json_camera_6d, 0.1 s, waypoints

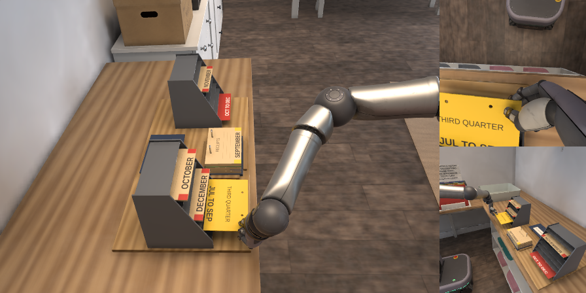R 51 189 904, -52 -16 84, 33 87 37, 0, tips 14 43 100, 20 52 105, 5 50 105, -8 32 49. Base. Camera 1561, -6 -77 -64
{"arm": {"position": [0.051, 0.189, 0.904], "rotation": [0.787, -0.471, 0.398, 0.333, 0.868, 0.368], "gripper": 0.000, "thumb": [0.014, 0.043, 0.100], "index": [0.020, 0.052, 0.105], "middle": [0.005, 0.050, 0.105], "ring": [-0.008, 0.032, 0.049]}, "base": [0.000, 0.000, 0.000]}

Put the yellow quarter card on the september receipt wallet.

{"arm": {"position": [0.099, 0.180, 0.908], "rotation": [0.629, -0.572, 0.527, 0.390, 0.818, 0.424], "gripper": 0.000, "thumb": [0.016, 0.060, 0.090], "index": [0.018, 0.040, 0.101], "middle": [0.004, 0.039, 0.099], "ring": [-0.008, 0.032, 0.049]}, "base": [0.000, 0.000, 0.000]}
